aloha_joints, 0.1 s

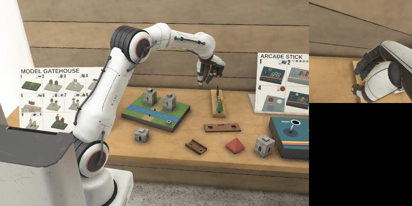R joints 30 32 79 8 36 -21, 749 -323 149, 10 11 -99, 89 -46 4, 24, tips 21 44 177, 34 89 178, 9 89 178, -14 57 94, -30 56 85. Torso joints 457. Base. Camera -521 -351 794, 83 18 -53, 21 -98 -1
[0.525, 0.555, 1.378, 0.131, 0.627, -0.362, 0.17, 0.021, 0.044, 0.177, 0.034, 0.089, 0.178, 0.009, 0.089, 0.178, -0.014, 0.057, 0.094, -0.030, 0.056, 0.085, 0.457, 0.000, 0.000, 0.000]

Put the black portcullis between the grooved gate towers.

[0.496, 0.572, 1.351, -0.117, 0.597, 0.013, 0.17, 0.021, 0.044, 0.176, 0.034, 0.089, 0.178, 0.009, 0.090, 0.178, -0.014, 0.057, 0.094, -0.030, 0.055, 0.084, 0.457, 0.000, 0.000, 0.000]
